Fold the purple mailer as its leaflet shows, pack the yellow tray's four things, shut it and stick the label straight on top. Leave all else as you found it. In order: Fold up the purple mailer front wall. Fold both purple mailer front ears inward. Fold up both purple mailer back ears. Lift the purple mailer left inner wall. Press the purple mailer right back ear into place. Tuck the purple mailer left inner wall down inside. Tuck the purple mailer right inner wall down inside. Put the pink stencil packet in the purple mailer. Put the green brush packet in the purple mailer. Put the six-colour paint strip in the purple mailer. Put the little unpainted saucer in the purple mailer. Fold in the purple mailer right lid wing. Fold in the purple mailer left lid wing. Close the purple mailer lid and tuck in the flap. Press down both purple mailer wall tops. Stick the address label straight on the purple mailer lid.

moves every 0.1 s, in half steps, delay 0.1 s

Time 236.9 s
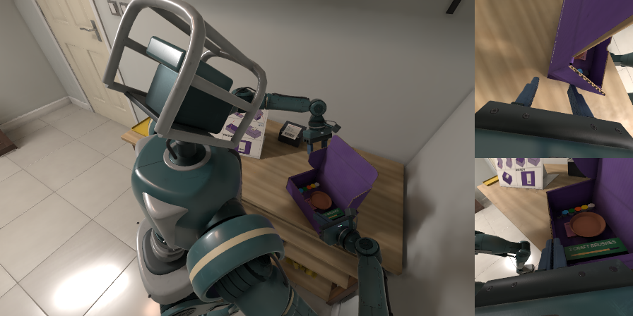C545 R575678351466550580592500539003e560636242 L588660412518590461408501461058e504612443

R500500502 L513502458468500487481
L515502468472500487500
L518502475475500490485
L519502481477500490500
L519504483479500493490e508518487
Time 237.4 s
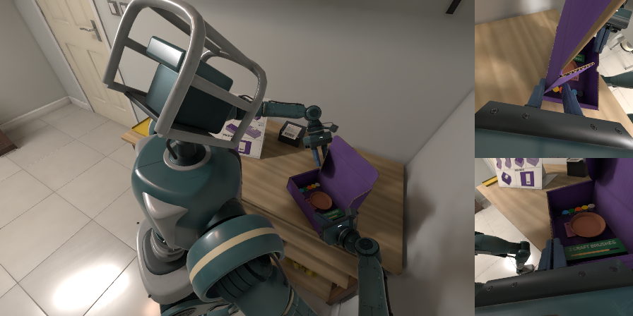C545 R575678351467550580592500538003e560636241 L592660402528572437408501461028e503621442

L520504489487500496490
L518502491494500499490
L511502494
L505502495500502500500
hold
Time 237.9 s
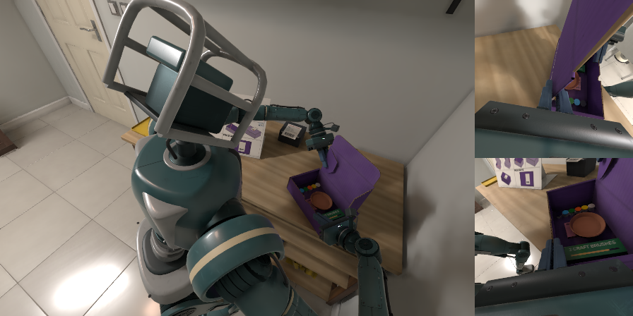C545 R575678351468550580593500537003e560636241 L596660400531564430408500460009e505623439

hold
L501502496500500500495
hold
hold
hold
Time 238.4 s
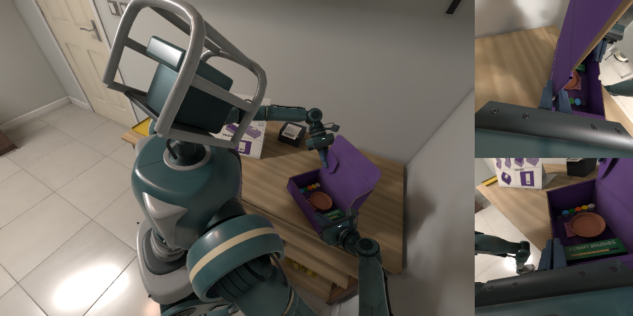C545 R575678351467550580592500538003e560636241 L596660400530564429408501462007e505623439

hold
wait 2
L482502513526500512540
L464498535549502520540
L462486559553500523540
L472466572544500517533
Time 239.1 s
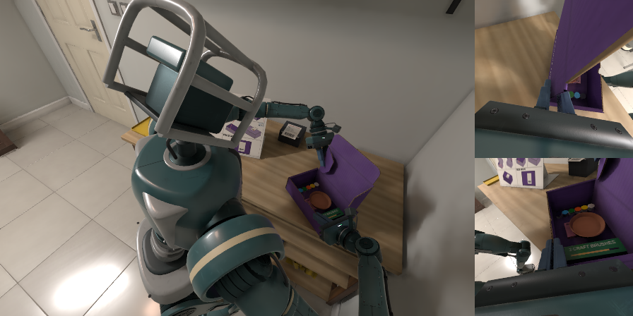C545 R575678352466550579592500539003e560636242 L593660403524577440407501464019e505618440

L477434567529500511500e498434512
L480408551517500507514
L481388529515498507500
L486382510519500507500
L495380491527500510500
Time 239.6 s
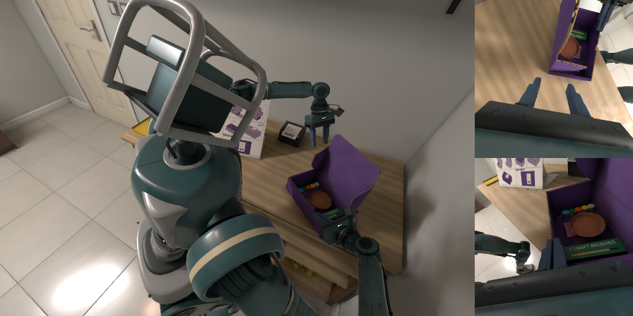C545 R575678352466550580592500539003e560636242 L586642417516591462407501463050e504602443

L505388479535500512500e540410442
L526408454537500512500
L545432434533500511500
L545466434525500508500
L537490449517500505500
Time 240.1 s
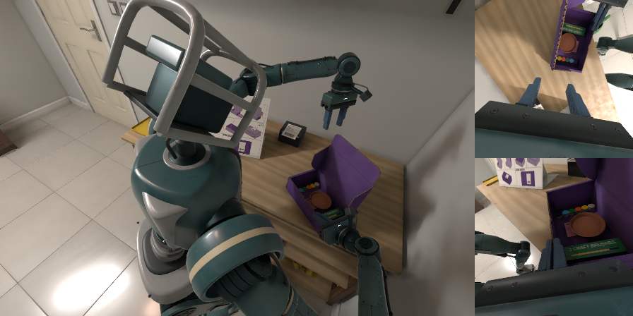C545 R575678352466550580592500539003e560636242 L590615409506599488407502464050e516582425

L530502462513498504500
L532502463512500504500
L526500466510500502500
L513500482
hold
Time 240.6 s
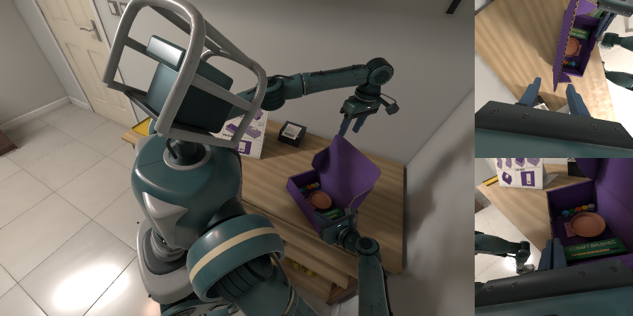C545 R575678352466550580592500539003e560636242 L599614397502600500407502464050e526581399

L502500502500500500500
hold
hold
hold
hold
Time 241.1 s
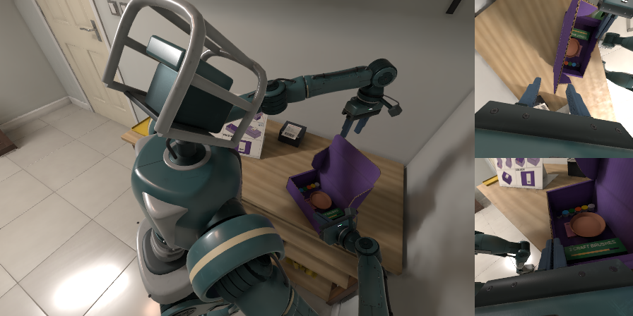C545 R575678352467550580592500539003e560636242 L599614397502600501407502464050e526581395

L494516501500500500497
L486530500500498498500
L479538503500498498489
L482542499e484512558
L488550498500500500484
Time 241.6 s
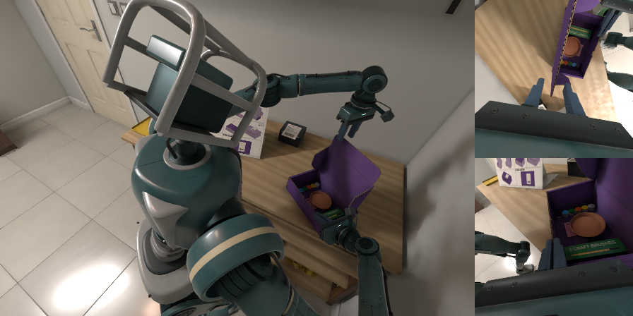C545 R575678352467550580592500539003e560636242 L596620397503600502407504463036e524582408

L496556499
L500554502498500500473
L502536500
L500514500
hold
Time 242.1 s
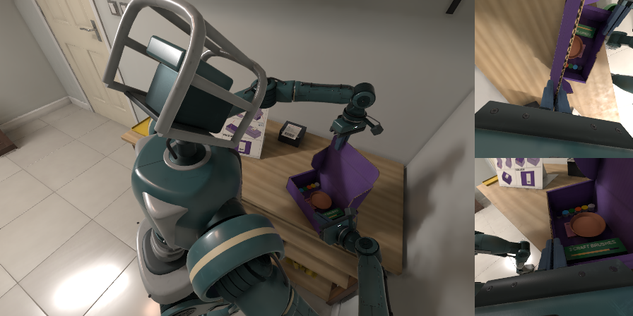C545 R575678352467550580592500539003e560636242 L596632397504600501407504463003e522588415

L500502500500500500500
L500502500507500485500
L500504500513500468500
L498504500520502455500e456482570
L498506502523502447500
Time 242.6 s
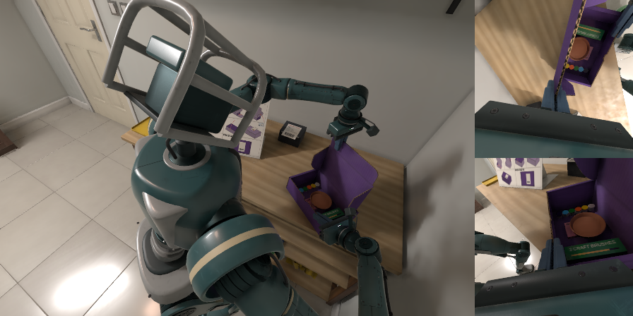C545 R575678352467550580592500538003e560636242 L595632397518598508409520462002e519587422

L498508502526502439500
L498510502527502435500
L500512502527502435500
L502514502527502435500
L504514503526502437500
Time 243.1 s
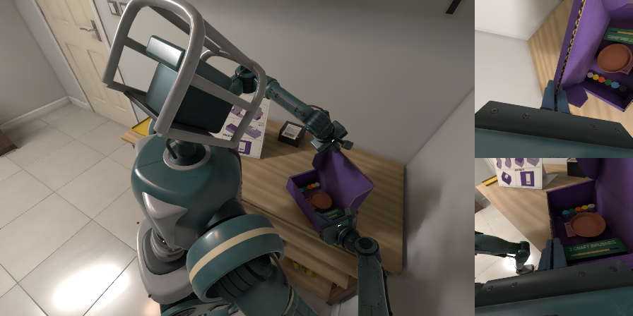C545 R575678352467550580592500538003e560636242 L595633396563574526432568472002e509585435

L504514503526502437500
L506516503526502437500e517548493
L508516503526502437500
L510516504526502437500
L510514504526502439500
